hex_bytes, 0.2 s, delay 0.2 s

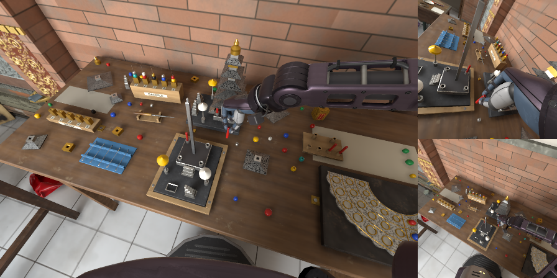R 53 396 306, -12 98 -14, -68 2 74, 0, tips 13 30 105, 14 46 106, 5 36 60, -8 34 53, -18 33 48. Base. Head 7 56. Camera 1323, 0 83 56, 100 0 0

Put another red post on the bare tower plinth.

85B8628B18027EA7F9FFF800800800800800800800800800800800800800800800800800800800800
